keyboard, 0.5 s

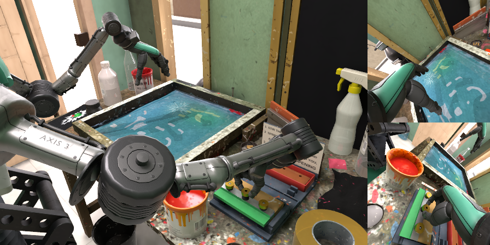R 120 512 524, -1 100 1, -64 -1 77, 7, tips 16 32 124, 16 63 125, 6 45 62, -10 43 56, -22 41 51. L -132 362 929, 0 100 0, -81 0 -59, 96, tips 15 12 123, 21 -106 124, 4 -106 125, -13 -107 122, -28 -104 102. Base. Camera 597, -3 51 86, 100 7 0

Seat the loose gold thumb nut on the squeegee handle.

R> f3 x7
